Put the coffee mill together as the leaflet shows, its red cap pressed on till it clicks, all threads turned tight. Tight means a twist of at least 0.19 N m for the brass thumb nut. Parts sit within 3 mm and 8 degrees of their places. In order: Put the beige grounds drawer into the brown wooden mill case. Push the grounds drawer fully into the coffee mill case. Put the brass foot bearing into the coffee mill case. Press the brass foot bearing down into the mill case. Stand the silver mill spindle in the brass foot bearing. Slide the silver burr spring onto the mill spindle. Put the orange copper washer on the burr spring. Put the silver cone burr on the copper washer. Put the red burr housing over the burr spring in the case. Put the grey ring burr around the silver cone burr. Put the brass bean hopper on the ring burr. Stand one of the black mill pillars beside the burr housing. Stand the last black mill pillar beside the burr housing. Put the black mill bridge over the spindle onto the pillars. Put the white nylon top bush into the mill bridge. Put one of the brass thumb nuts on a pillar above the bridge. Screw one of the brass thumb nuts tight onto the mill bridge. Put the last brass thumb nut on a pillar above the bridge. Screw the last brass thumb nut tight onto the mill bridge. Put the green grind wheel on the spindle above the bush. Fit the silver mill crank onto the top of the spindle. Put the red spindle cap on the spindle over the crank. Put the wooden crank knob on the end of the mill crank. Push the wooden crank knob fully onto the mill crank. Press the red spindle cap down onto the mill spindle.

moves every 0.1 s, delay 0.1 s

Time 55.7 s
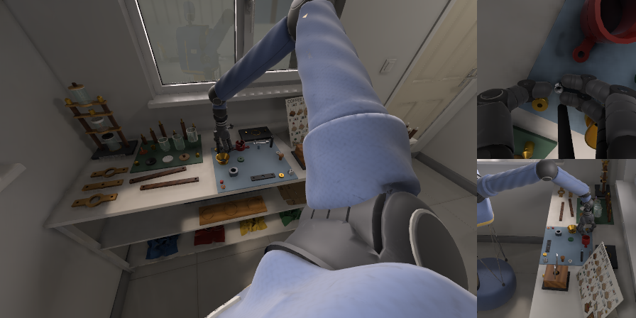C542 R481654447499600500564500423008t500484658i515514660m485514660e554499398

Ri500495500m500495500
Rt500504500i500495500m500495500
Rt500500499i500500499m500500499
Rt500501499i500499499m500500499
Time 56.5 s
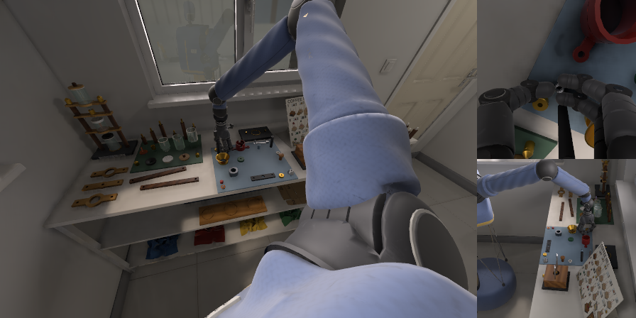C542 R481653446499600500564500423001t500487658i515511660m485509660e555497397

R512467497500502500500
R526467495500503500500
R540472494500504500500e541491489
R548477492500505500500e548495488
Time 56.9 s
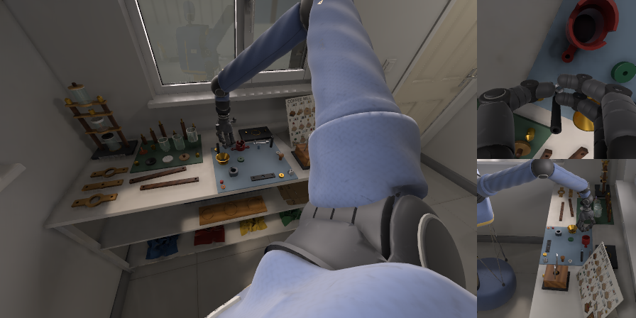C542 R489641445499600500561501421001t500487658i515511660m485509660e569490392

R549479492499505500500i500498499m500499499e547497487
R548480493499505499500t500502499e544497486
R549480492500506499500
R549481492500506499500
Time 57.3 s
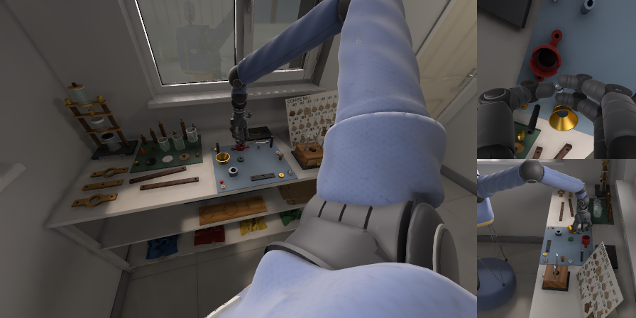C542 R510632442498600500554501416001t500487658i515511660m485509659e591488384

R549481492499506499500
R549480492499506499500
R549480492500506499500
R547481492500506499500
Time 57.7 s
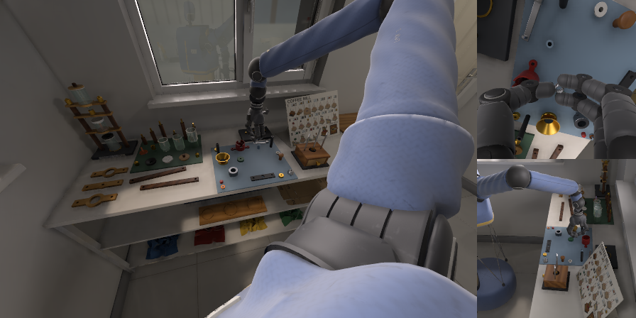C542 R531625439498600500547501412000t500487658i515511660m485509659e611489374

R546481493499506499500e530497477
R546481493499506499500e515478473
R548480493500506499500e513474471
R549479492500506499500e520484471
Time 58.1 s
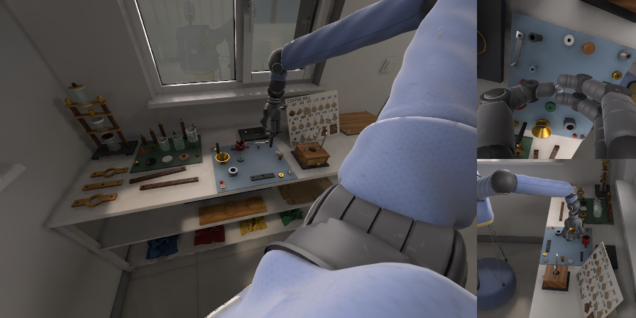C542 R551617436497600500538501408000t500487658i515511660m485509659e623482361

R550480492499507499500e524493473
R550481493499507499500e521494474
R550480493500506499500e519491472
R549479492500505499500
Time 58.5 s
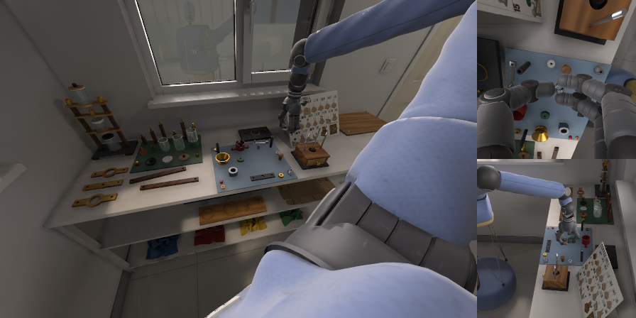C542 R570611434497600499530500405000t500487658i515511660m485509659e631480351

R548479492500505499500
R549480493500505499500
R549480492499505499500
R546485493499504499500
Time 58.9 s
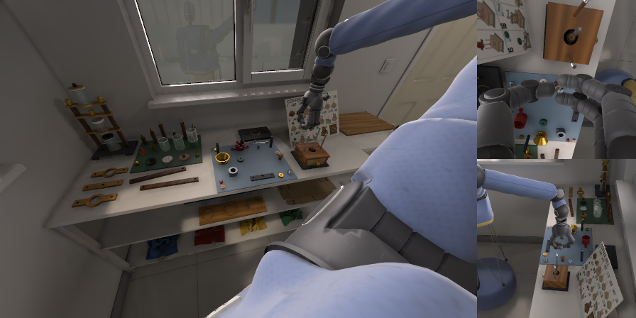C542 R594602430497600500522500402000t500487658i515511660m485509659e639474334

R540492493500504500500
R528501496
R513509497500501499500
R502509498
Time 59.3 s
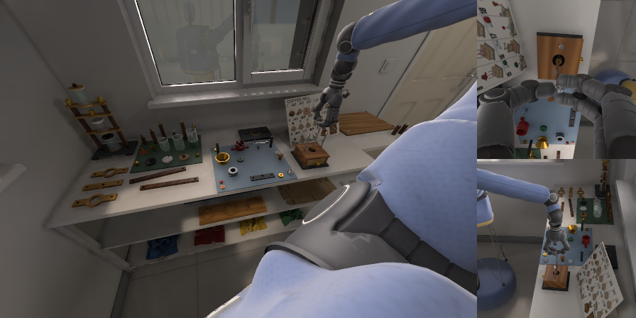C542 R609600429496600500517500401000t500487658i515511660m485509659e642474330

R499503499500501499500
hold
hold
R503499504496500502500
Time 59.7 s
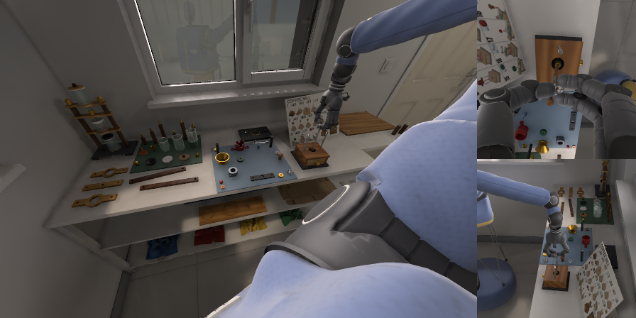C542 R609602428497600499516500401000t500487658i515511660m485509659e642474330

R505500509492500504500
R503501508493500504500
hold
hold
